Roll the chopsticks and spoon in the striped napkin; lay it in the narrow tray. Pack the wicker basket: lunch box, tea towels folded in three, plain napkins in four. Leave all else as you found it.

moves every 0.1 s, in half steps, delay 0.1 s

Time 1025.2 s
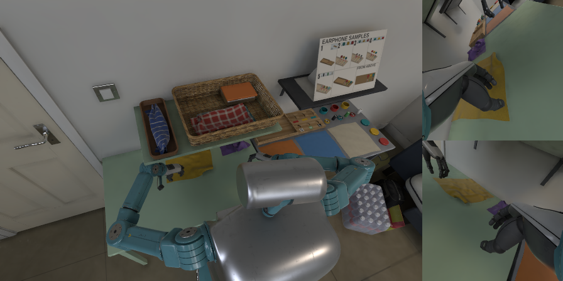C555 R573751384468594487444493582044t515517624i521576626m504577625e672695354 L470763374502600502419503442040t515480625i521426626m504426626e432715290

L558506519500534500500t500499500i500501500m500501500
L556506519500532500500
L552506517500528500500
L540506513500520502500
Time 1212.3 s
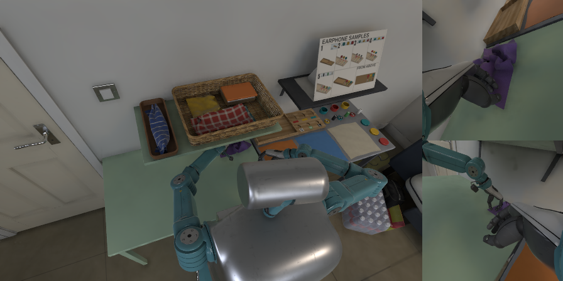C555 R583745384460586469434497575015t515532625i521562625m504562626e678696340 L536772420502600503461503408013t515466624i521438625m504437625e484714339

L479506470t499505501
L479506470
L479506468t500506502
L479506466
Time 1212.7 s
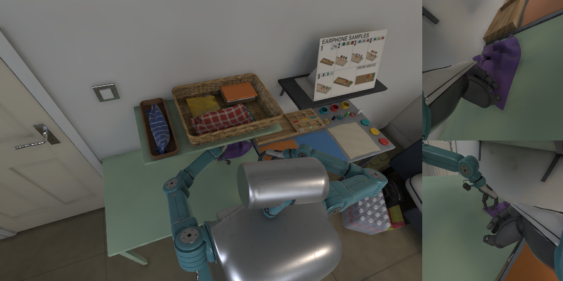C555 R583745384460586469435497575015t515532625i521562625m504562626e678696340 L532772414502600503461503408014t515467624i521438625m504437625e476717335

L479506466t500506502
L479506466
L479508464
L477508465498500502500t500505501
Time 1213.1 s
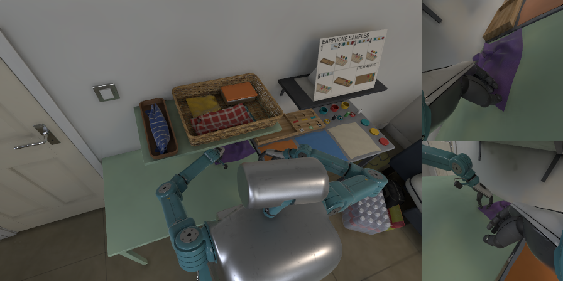C555 R583745384460586469434497575015t515532625i521562625m504562626e678696340 L528772407502600503461504408016t515468625i521438625m504437625e469719331

L477508465
L477508463t500506500
L477508461
L475508461
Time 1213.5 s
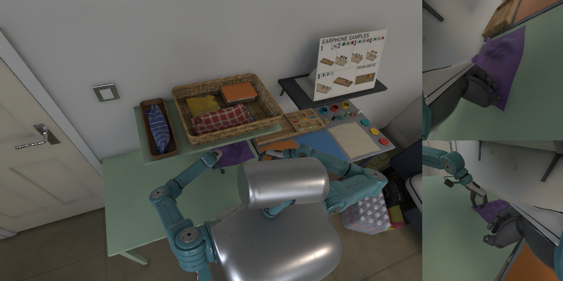C555 R583745384460586469434497575015t515532625i521562625m504562626e678696340 L523772400501600503461503408016t515468624i521438625m504437625e463720326

L475506461
L475506459t500501500i500501500
L475506457t500495499i500504499m500502499
L475506457t501491498i500505498m500503499
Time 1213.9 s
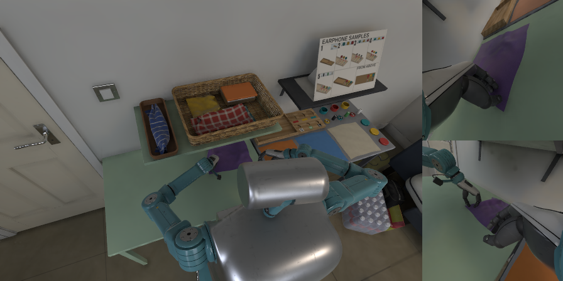C555 R583745384460586469434497575015t515532625i521562625m504562626e678696340 L519772392501600503461503408016t515468624i521439625m504437625e456721320

L475506457
L475504457t500497500
L475502455t499501500e465494465
L475502453t499503501i500499501
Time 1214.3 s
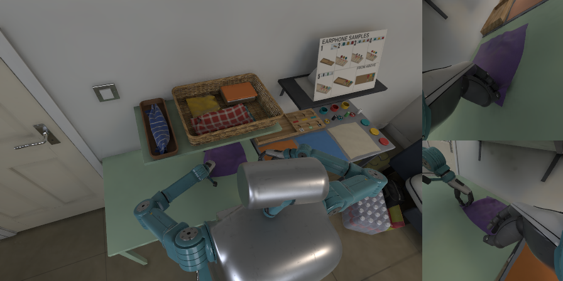C555 R583745384460586469434497575015t515532625i521562625m504562626e678696340 L514772383501600503461503408004t516460622i521443623m504440624e450722312

L475502453t499504501
L475502453t500504501i500498501m500499501
L473504451
L473504449t500504502
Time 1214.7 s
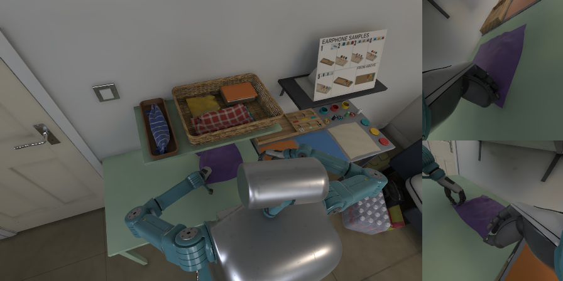C555 R583745384460586469434497575015t515532625i521562625m504562626e678696340 L508772373501600503461503408008t516463623i521441624m504439625e443721304

L473504451
L481504466
hold
Li500500501
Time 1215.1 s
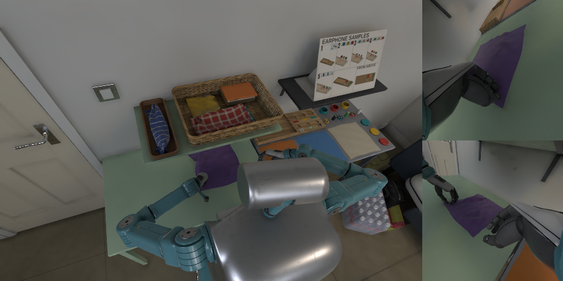C555 R583745384460586469434497575015t515532625i521562625m504562626e678696340 L504772365501600503461503408008t516463623i521441624m504439625e438719296

hold
Lm500501500
L498506498
R500502502e498502498 L498508498e502494498
Re496502496 Lt500502501m500501500e504488496
R500502500e494504492 Le508486494
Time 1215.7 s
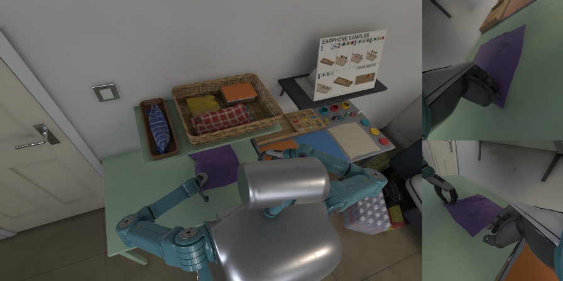C555 R584745384460586469434497575015t515532625i521562625m504562626e678696340 L504772365501600503461503408008t516464624i521441625m504440625e437718296

Re494504490 Le510486492
Re492502490 Li500501500m500501500e512482492
Re492500488 Le512478492
Re490498488 Le514476492
